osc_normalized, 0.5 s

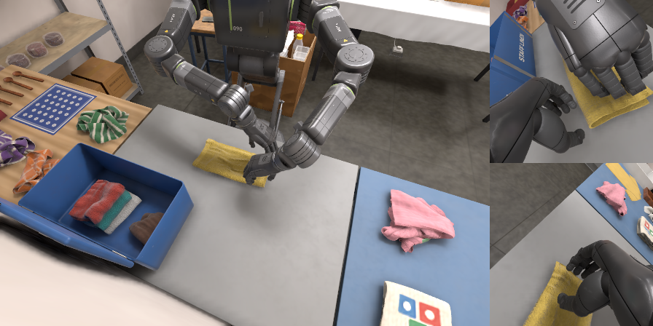R 474 143 860, -1 -9 -100, 6 99 -9, 40, tips 15 20 124, 21 74 126, 4 74 125, -12 75 122, -28 76 109. L 589 172 861, 0 7 -100, 6 100 7, 36, tips 15 -22 124, 21 -72 126, 4 -72 125, -13 -73 121, -28 -75 109. Base. Camera 964 209 1514, -53 -13 -84, -24 97 0

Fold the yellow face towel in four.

[0.021, 0.054, -0.065, 0.000, 0.000, 0.000, 0.07, -0.001, -0.022, 0.000, 0.000, 0.022, 0.000, 0.000, 0.012, 0.000, 0.000, 0.023, 0.000, 0.000, 0.022, 0.000, -0.014, -0.007, -0.066, -0.080, -0.004, -0.001, 0.14, -0.001, 0.015, 0.000, 0.000, -0.018, 0.000, 0.000, -0.018, 0.000, 0.000, -0.023, 0.000, 0.000, -0.018, 0.000, 0.000, 0.000, 0.000]
